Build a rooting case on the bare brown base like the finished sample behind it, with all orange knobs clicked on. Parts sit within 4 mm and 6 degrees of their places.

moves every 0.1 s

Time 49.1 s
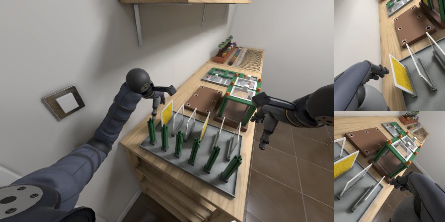C541 R577578313500600500532500595096t515488623i521606624m504606625r487607622l472604602e632555245 L491591356500600500468500405096t515512623i521394624m504394625r487393622l472396602e435603313 E519541

hold
E493500
E475500
E448499
E418499
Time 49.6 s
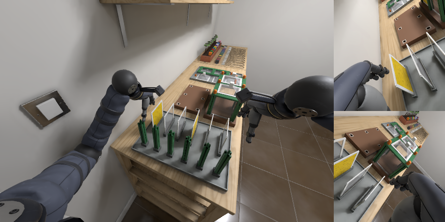C541 R565578323500600500519500598096t515488623i521606624m504606625r487607622l472604602e629555262 L474591354500600500481500402096t515512623i521394624m504394625r487393622l472396602e424603303 E511541

E390499
E367498
E349498
E338498
E335498
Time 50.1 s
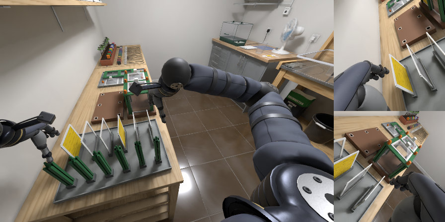C540 R481579340500600500446500584096t515488623i521606624m504606625r487607622l472604602e569556340 L394591300500600500554500416096t515512623i521394624m504394625r487393622l472396602e392603229 E467541

E340498
E353498
E372499
E397499
E427499
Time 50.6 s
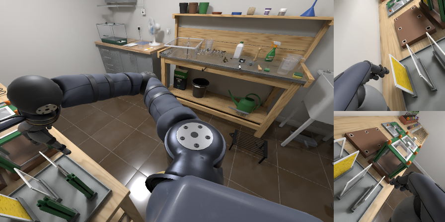C540 R411579297500600500404500527096t515488623i521606624m504606625r487607622l472604602e476556356 L372591210500600500596500473096t515512623i521394624m504394625r487393622l472396602e418603156 E426540

E458499
hold
hold
hold
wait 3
R500499500 L500499500
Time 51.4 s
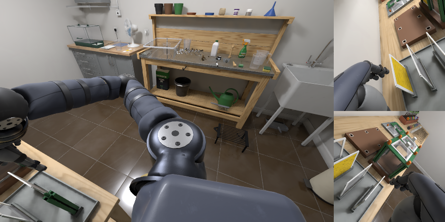C540 R404579288500600500401500517096t515488623i521606624m504606625r487607622l472604602e463556353 L374591196500600500599500483096t515512623i521394624m504394625r487393622l472396602e426603147 E420540

R500494500e500494500 L500494500e500494500
R500486500e500486500 L500486500e500486500
R500479500e500480500 L501479500e500480500
R501475500e499477500 L501475500e498477501
R501475500e499477500 L500475500e498477501
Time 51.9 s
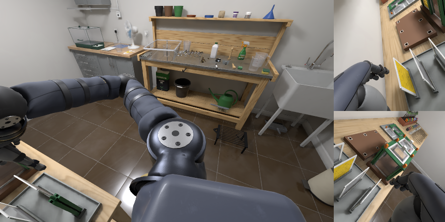C540 R404578288500600500401500517096t515488623i521606624m504606625r487607622l472604602e463554352 L375591196500600500599500483096t515512623i521394624m504394625r487393622l472396602e425602148 E420540

R500477500e499478500 L500478500e499478500
R499479500e500480500 L500480500e500480500
R500485500e501482500 L500484500e503483499
R500493500e501489501 Le504490498
hold
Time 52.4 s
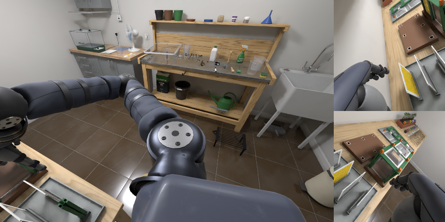C540 R404579288500600500401500517096t515488623i521606624m504606625r487607622l472604602e463556353 L374591197500600500599500483096t515512623i521394624m504394625r487393622l472396602e426603148 E420540

hold
hold
hold
E501500
E512501
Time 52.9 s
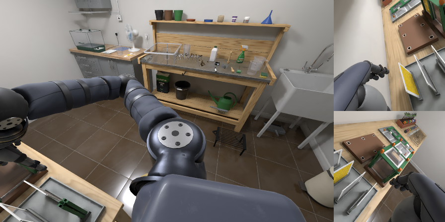C540 R404579288500600500401500517096t515488623i521606624m504606625r487607622l472604602e463556353 L374591197500600500599500483096t515512623i521394624m504394625r487393622l472396602e426603147 E420540

E533502
E561503
E591504
E618505
E640506
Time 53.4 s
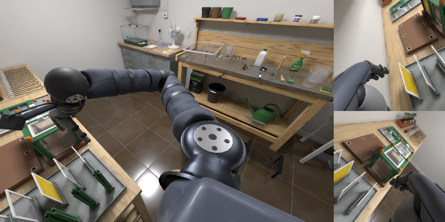C541 R431578318500600500413500550096t515488623i521606624m504606625r487607622l472604602e509555358 L372591242500600500587500450096t515512623i521394624m504394625r487393622l472396602e403603178 E440541

E656506
E664506
E664506
E656506
E641506
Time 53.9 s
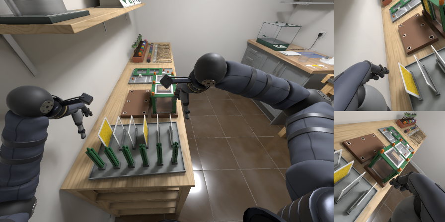C543 R525578340500600500482500598096t515488623i521606624m504606625r487607622l472604602e607555307 L430590335500600500519500402096t515512623i521394624m504394625r487393622l472396602e402602270 E490543

E619505
E592504
E561503
hold
hold
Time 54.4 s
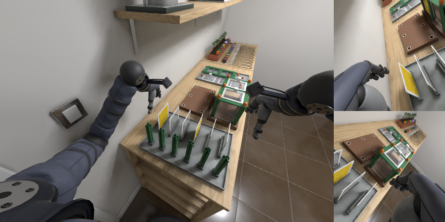C544 R575577316500600500529500596096t515488623i521606624m504606625r487607622l472604602e632554249 L488590356500600500471500404096t515512623i521394624m504394625r487393622l472396602e433602312 E517544

hold
hold
hold
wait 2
B500500495
B500500482
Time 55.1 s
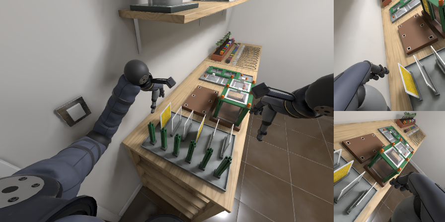C544 R576577315500600500531500595096t515488623i521606624m504606625r487607622l472604602e632554248 L490590357500600500469500405096t515512623i521394624m504394625r487393622l472396602e434602312 E518544

R500500499 B500500466
R502500498 L502499499 B500500460
B500500469
B500500486
R497499501 L497500501
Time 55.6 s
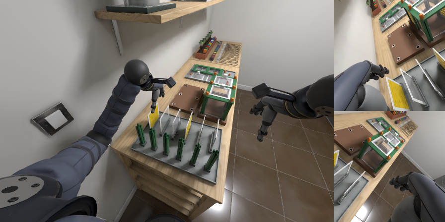C544 R576577315499600500531500595096t515488623i521606624m504606625r487607622l472604602e631554247 L490589357500600500469500405096t515512623i521394624m504394625r487393622l472396602e434602313 E518544

R495499502 B500500500
B500500497
L501500499 B500500494
B500500492
B500500490
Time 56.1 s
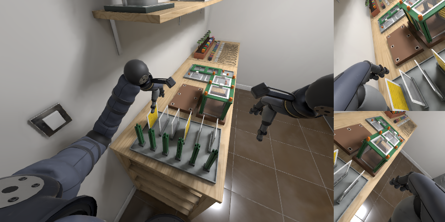C544 R576577315500600500531500595096t515488623i521606624m504606625r487607622l472604602e632554248 L490589357500600500469500405096t515512623i521394624m504394625r487393622l472396602e434602313 E518544

B500500489
B500500488
B500500487
B500500486
B500500485
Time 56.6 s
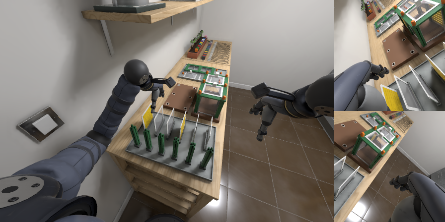C544 R576577315500600500531500595096t515488623i521606624m504606625r487607622l472604602e632554248 L490590357500600500469500405096t515512623i521394624m504394625r487393622l472396602e434602313 E518544

B500500484
B500500483
B500500483
B500500483
B500500483
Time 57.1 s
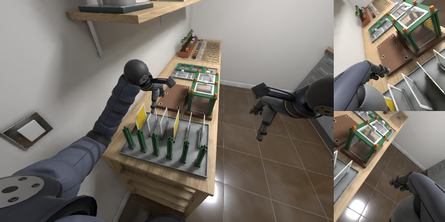C544 R576577315500600500531500595096t515488623i521606624m504606625r487607622l472604602e632554248 L490590357500600500469500405096t515512623i521394624m504394625r487393622l472396602e434602312 E518544

B500500483
B500500483
B500500483
B500500483
B500500484
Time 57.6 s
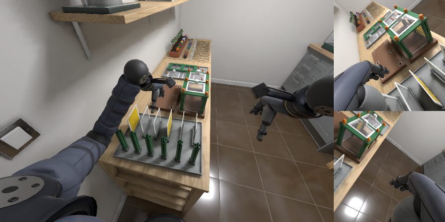C544 R576577315500600500531500595096t515488623i521606624m504606625r487607622l472604602e632554248 L490590357500600500469500405096t515512623i521394624m504394625r487393622l472396602e434602313 E518544

B500500485
B500500486
B500500487
B500500489
B500500490
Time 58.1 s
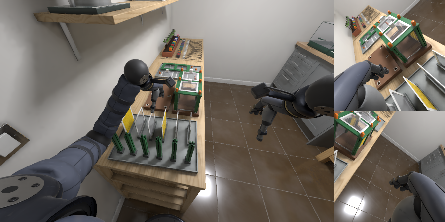C544 R576577315500600500531500595096t515488623i521606624m504606625r487607622l472604602e632554247 L490590357500600500469500405096t515512623i521394624m504394625r487393622l472396602e434602313 E518544

B500500491
B500500493
B500500495
B500500496
hold
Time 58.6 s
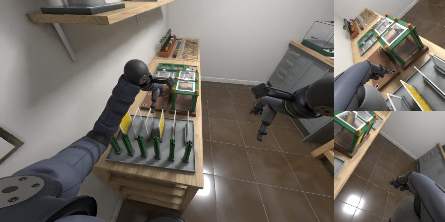C544 R576577315500600500531500595096t515488623i521606624m504606625r487607622l472604602e632554247 L490590357500600500469500405096t515512623i521394624m504394625r487393622l472396602e434602313 E518544

hold
B500500500
B500500499
B500500498
B500500498
B500500497
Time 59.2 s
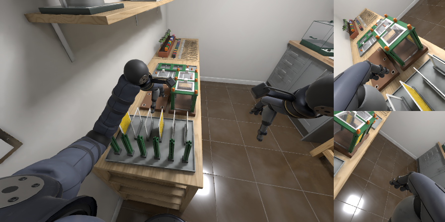C544 R576577315500600500531500595096t515488623i521606624m504606625r487607622l472604602e632554247 L490590357500600500469500405096t515512623i521394624m504394625r487393622l472396602e434602313 E518544

B500500496
B500500496
B500500496
B500500495
B500500494
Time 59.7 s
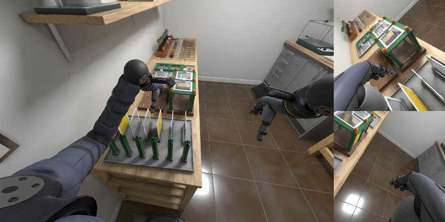C544 R576577315500600500531500595096t515488623i521606624m504606625r487607622l472604602e632554247 L490590357500600500469500405096t515512623i521394624m504394625r487393622l472396602e434602313 E518544

B500500494
B500500493
B500500493
B500500493
B500500493
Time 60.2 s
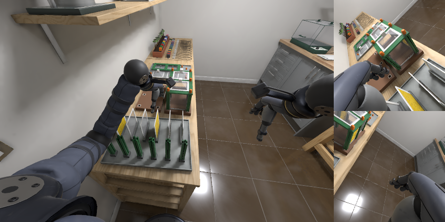C544 R576577315500600500531500595096t515488623i521606624m504606625r487607622l472604602e632554247 L490590357500600500469500405096t515512623i521394624m504394625r487393622l472396602e434602313 E518544

B500500492
B500500492
B500500491
B500500491
B500500491
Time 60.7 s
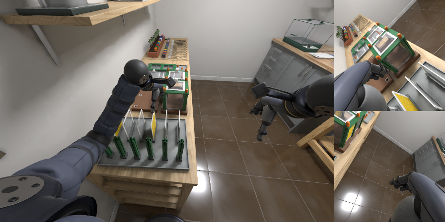C544 R576577315500600500531500595096t515488623i521606624m504606625r487607622l472604602e632554247 L490590357500600500469500405096t515512623i521394624m504394625r487393622l472396602e434602313 E518544

B500500492
B500500491
B500500491
B500500491
B500500491
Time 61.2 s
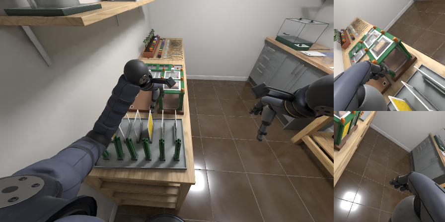C544 R576577315500600500531500595096t515488623i521606624m504606625r487607622l472604602e632554248 L490589357500600500470500405096t515512623i521394624m504394625r487393622l472396602e434602313 E518544

B500500491
B500500491
B500500491
B500500490
L506502503 B500500513
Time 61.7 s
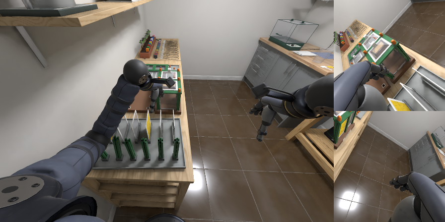C544 R577577315500600500531500595096t515488623i521606624m504606625r487607622l472604602e634554248 L490589357500600501470501405096t515512623i521394624m504394625r487393622l472396602e436601314 E518544

B500500526
L502502503
L497500501
hold
hold
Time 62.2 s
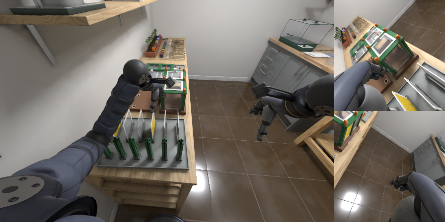C544 R576577315500600500531500595096t515488623i521606624m504606625r487607622l472604602e633554247 L490590357500600500469500405096t515512623i521394624m504394625r487393622l472396602e435602313 E518544

hold
hold
hold
hold
L499499499
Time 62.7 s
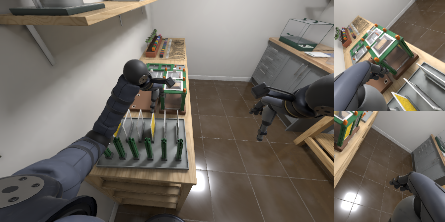C544 R576577315500600500531500595096t515488623i521606624m504606625r487607622l472604602e633554247 L490590357500600500469500405096t515512623i521394624m504394625r487393622l472396602e435602313 E518544

hold
L501500500
hold
hold
hold
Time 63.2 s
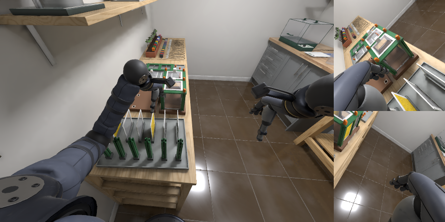C544 R576577315500600500531500595096t515488623i521606624m504606625r487607622l472604602e632554247 L490590357500600500469500405096t515512623i521394624m504394625r487393622l472396602e434602313 E518544

hold
R500498500 L500498499
R500491500e500491500 L500491500e500491500
R500482500e500482500 L500482500e500482500
R500476500e500477500 L500477500e500477501
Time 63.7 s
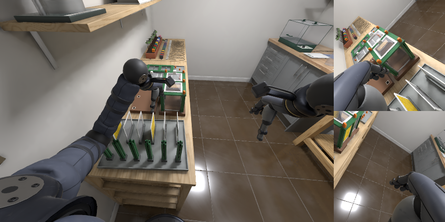C544 R576576315500600500531500595096t515488623i521606624m504606625r487607622l472604602e632555247 L490589357500600500469500405096t515512623i521394624m504394625r487393622l472396602e434602313 E518544

R500475499e500478501 L500475499e501477502
R500476499e500478501 L500476500e501478501
R500481500e500480499 L500481500e500481498
R500490500e501486498 L500490500e498487496
R500497500
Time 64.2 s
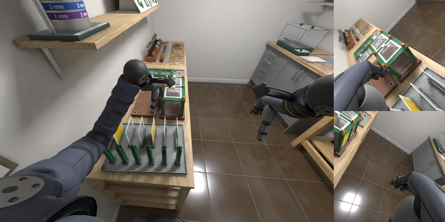C544 R576577315500600500531500595096t515488623i521606624m504606625r487607622l472604602e632554247 L490589357500600500469500405096t515512623i521394624m504394625r487393622l472396602e434602313 E518544

hold
hold
hold
hold
B500500498
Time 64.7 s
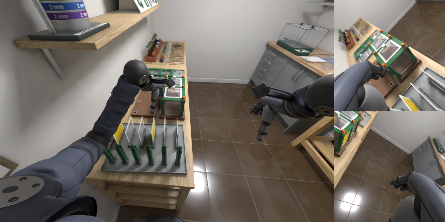C544 R576577315500600500531500595096t515488623i521606624m504606625r487607622l472604602e632554247 L490590357500600500469500405096t515512623i521394624m504394625r487393622l472396602e434602313 E518544

B500500494
B500500487
B500500480
B500500474
B500500468
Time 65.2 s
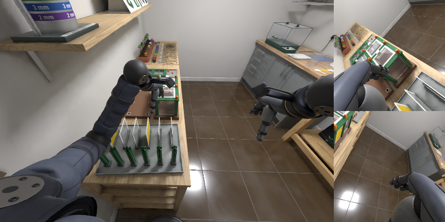C544 R576577315500600500531500595096t515488623i521606624m504606625r487607622l472604602e632554249 L490590357500600500469500405096t515512623i521394624m504394625r487393622l472396602e433602312 E518544

R501500499 B500500462
L501499500 B500500456
B500500450
R501500499 L501500499 B500500445
L501500499 B500500440
